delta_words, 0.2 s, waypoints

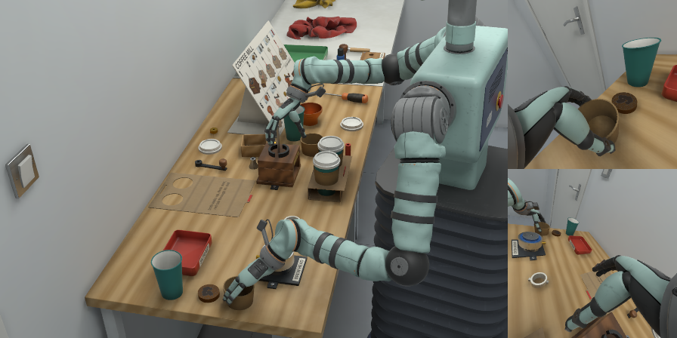R 33 977 1689, 10 95 -30, -95 0 -33, 81, tips 13 -11 103, 18 89 104, 4 89 105. L -111 1142 1250, -38 87 31, 63 0 77, 71, tips 13 1 104, 17 -84 105, 3 -81 105. Base. Camera 1182, -3 54 84, 100 6 0

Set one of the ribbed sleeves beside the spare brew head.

R right 0 tipaway 0t500499500i500500500m500500500 L open 1t500501500i500499500m500500500 B500500500
